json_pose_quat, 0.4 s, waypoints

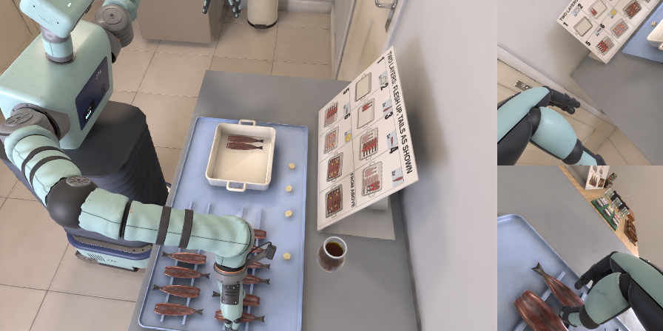R 656 -476 28, 1 0 -100, 10 -100 0, 17, tips 13 18 104, 13 60 106, 5 36 62. L 434 322 225, 0 0 -100, -100 0 0, 81, tips 13 10 103, 18 -89 104, 3 -90 105. Base. Camera 725 -654 827, -12 58 -81, 98 20 0
{"right": {"position": [0.656, -0.476, 0.028], "rotation": [0.001, 0.999, 0.049, 0.003], "gripper": 0.017, "thumb": [0.013, 0.018, 0.104], "index": [0.013, 0.060, 0.106], "middle": [0.005, 0.036, 0.062]}, "left": {"position": [0.434, 0.322, 0.225], "rotation": [0.000, 0.707, -0.707, -0.001], "gripper": 0.081, "thumb": [0.013, 0.010, 0.103], "index": [0.018, -0.089, 0.104], "middle": [0.003, -0.090, 0.105]}, "base": [0.000, 0.000, 0.000]}

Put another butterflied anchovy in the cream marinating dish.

{"right": {"position": [0.656, -0.475, 0.019]}}
